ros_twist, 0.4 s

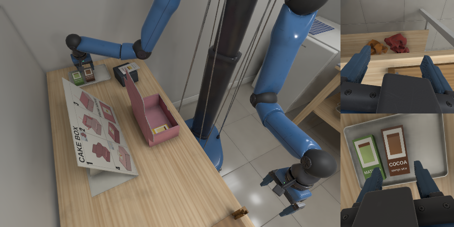R 297 -681 90, -21 -31 -93, -83 56 0, 60. L 453 429 93, 17 0 -99, 69 71 12, 94. Base. Camera 794 173 745, -56 -30 -77, -51 86 4

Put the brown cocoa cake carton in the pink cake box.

right_twist: {linear: {x: -0.016, y: -0.027, z: -0.030}, angular: {x: 0.00, y: 0.00, z: 0.00}}
right_gripper: {position: 0.060}
left_twist: {linear: {x: 0.000, y: 0.000, z: 0.000}, angular: {x: 0.00, y: 0.00, z: 0.00}}
left_gripper: {position: 0.094}
cmd_vel: {linear: {x: 0.000, y: 0.000}, angular: {z: 0.000}}
